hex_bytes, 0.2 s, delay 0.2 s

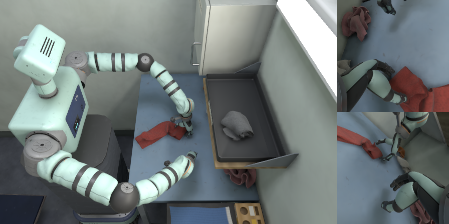R 81 1009 506, 4 100 7, 50 -8 86, 40, tips 12 13 104, 17 66 105, 4 66 105. L 47 1034 714, -45 85 27, -73 -52 44, 60, tips 13 -3 104, 18 -76 106, 3 -76 105. Base. Camera 1072, -2 77 63, 100 2 0

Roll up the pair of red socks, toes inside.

8008008008008008008048008008008008008008008008008027FF8098087F5800405800800800800800800800800800800800800
